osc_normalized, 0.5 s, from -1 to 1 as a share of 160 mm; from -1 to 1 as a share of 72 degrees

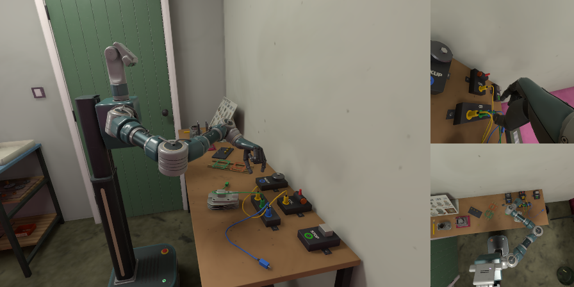R 590 -346 150, -2 -54 -84, 85 -45 27, 19, tips 15 23 125, 15 70 126, 7 44 74, -10 40 66, -22 40 59. Base. Camera 292 -1148 581, 15 93 -35, 98 -18 -5

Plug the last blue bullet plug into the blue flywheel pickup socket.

[-0.052, -0.127, 0.265, 0.057, -0.244, -0.135, 0.62, 0.000, 0.000, 0.000, 0.000, 0.000, 0.000, 0.000, 0.000, 0.000, 0.000, 0.000, 0.000, 0.000, 0.000, 0.000, 0.000, 0.000, 0.000]
